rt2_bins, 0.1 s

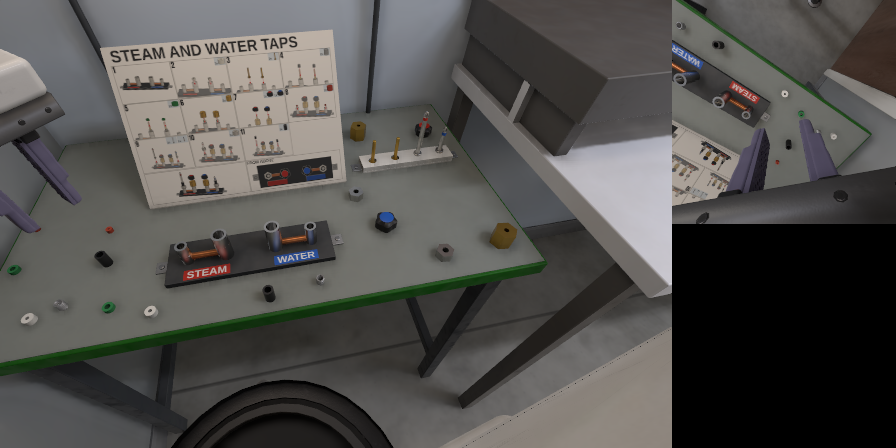R 548 141 283, 1 0 -100, -59 81 0, 31. Base. Head -23 50. Camera 241 -30 511, 59 -25 -76, -39 -92 0

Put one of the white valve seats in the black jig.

0 128 128 128 128 128 128 182 127 128 119 128 128
